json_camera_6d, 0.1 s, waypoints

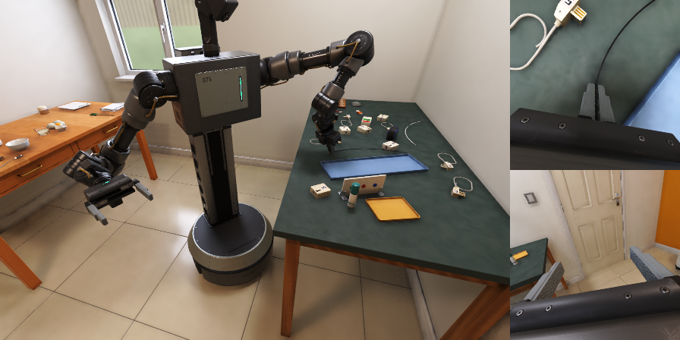R -333 97 618, 77 38 -51, -63 41 -65, 110. L 373 -100 1156, 39 62 68, 54 44 -71, 4. Base. Camera 588, -3 -84 -55
{"right": {"position": [-0.333, 0.097, 0.618], "rotation": [0.042, -0.826, -0.563, -0.635, 0.413, -0.653], "gripper": 0.110}, "left": {"position": [0.373, -0.100, 1.156], "rotation": [0.744, -0.647, 0.168, 0.545, 0.441, -0.713], "gripper": 0.004}, "base": [0.000, 0.000, 0.000]}

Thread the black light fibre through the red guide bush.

{"right": {"position": [-0.333, 0.102, 0.621], "rotation": [0.042, -0.826, -0.562, -0.635, 0.413, -0.653], "gripper": 0.110}, "left": {"position": [0.373, -0.095, 1.159], "rotation": [0.744, -0.647, 0.168, 0.545, 0.441, -0.713], "gripper": 0.006}, "base": [0.000, 0.000, 0.001]}
